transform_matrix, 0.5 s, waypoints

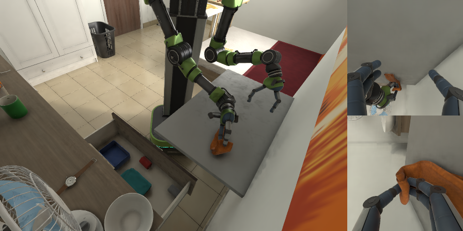R 674 142 903, 89 -19 -41, -40 9 -91, 7, tips 0 -12 146, 12 12 147, -12 12 147. L 442 378 921, 47 -36 -81, 63 78 1, 100, tips 0 59 145, 12 -58 146, -12 -58 147. Base. Camera 1072 -115 1487, -68 6 -73, 1 100 7
right matrix: -0.211 -0.397 0.893 0.674 -0.978 0.086 -0.192 0.142 -0.001 -0.914 -0.406 0.903; gripper: 0.007; thumb: 0.000 -0.012 0.146; index: 0.012 0.012 0.147; middle: -0.012 0.012 0.147
left matrix: -0.621 0.631 0.465 0.442 0.516 0.776 -0.363 0.378 -0.590 0.015 -0.807 0.921; gripper: 0.100; thumb: 0.000 0.059 0.145; index: 0.012 -0.058 0.146; middle: -0.012 -0.058 0.147
base: 0.000 0.000 0.000

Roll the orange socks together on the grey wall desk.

right matrix: -0.230 -0.396 0.889 0.654 -0.973 0.095 -0.210 0.146 -0.001 -0.913 -0.407 0.903; gripper: 0.005; thumb: 0.000 -0.011 0.145; middle: -0.012 0.010 0.146
left middle: -0.012 -0.058 0.146
